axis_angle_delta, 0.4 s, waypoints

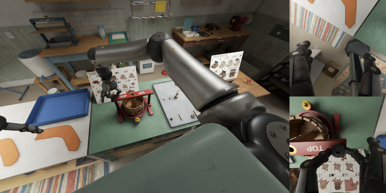R 610 11 1050, 0 1 -100, 12 99 1, 27, tips 0 -23 144, 23 78 145, 0 22 146, -23 82 144. L 406 387 1217, -6 20 -98, 24 -95 -21, 126, tips 0 76 145, 23 -74 147, 0 -74 147, -23 -74 147. Base. Head -24 52. Camera 139 -13 1594, 55 -26 -79, -41 -91 2

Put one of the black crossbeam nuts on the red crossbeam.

right position: -0.1 -0.1 -0.1; rotation: 0.00 0.00 -1.00 52.6; gripper: 1.2; thumb: 0.0 2.5 -1.1; index: 0.0 0.0 0.0; middle: 0.0 -3.8 -2.0; ring: 0.0 0.0 0.0
left position: 0.0 0.0 0.0
base: 0.0 0.0 0.0
